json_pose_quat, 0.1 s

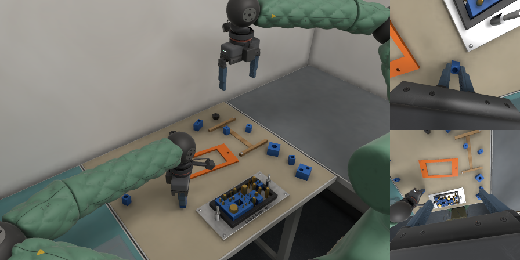R 632 -107 1143, 0 0 -100, 0 -100 0, 110. L 576 149 836, 0 0 -100, -74 67 0, 20. Camera -22 534 1653, 64 -47 -61, -60 -80 -1
{"right": {"position": [0.632, -0.107, 1.143], "rotation": [0.001, 1.000, 0.000, -0.001], "gripper": 0.110}, "left": {"position": [0.576, 0.149, 0.836], "rotation": [0.002, 0.408, -0.913, 0.001], "gripper": 0.020}}

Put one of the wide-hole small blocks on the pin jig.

{"left": {"position": [0.576, 0.148, 0.838], "rotation": [0.001, 0.407, -0.913, 0.002], "gripper": 0.000}}
